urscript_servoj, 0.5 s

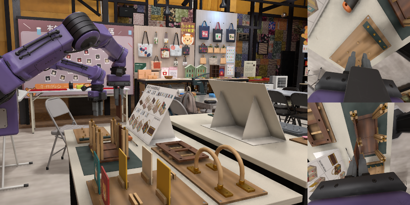R joints 126 12 60 81 -23 -94 -1, 521 -24 210, 0 0 -100, -99 11 0, 7. L joints 123 52 53 104 -47 -90 9, 503 255 118, 0 0 -100, -88 -48 0, 22. Torso joints 683. Base. Camera 143 -1082 363, 46 88 -14, 89 -46 0
servoj([2.2017, 0.2080, 1.0425, 1.4086, -0.3957, -1.6380, -0.0102]) # right
rq_move(235) # right
servoj([2.1392, 0.9041, 0.9205, 1.8163, -0.8167, -1.5655, 0.1568]) # left
rq_move(196) # left
set_torso([0.683])
set_base([0.000, 0.000, 0.0000])

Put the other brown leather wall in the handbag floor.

servoj([2.1756, 0.1365, 1.0554, 1.3702, -0.4017, -1.6108, 0.0138]) # right
rq_move(254) # right
servoj([2.1373, 0.9049, 0.9203, 1.8169, -0.8190, -1.5628, 0.1558]) # left
set_torso([0.684])
set_base([0.000, 0.000, 0.0003])
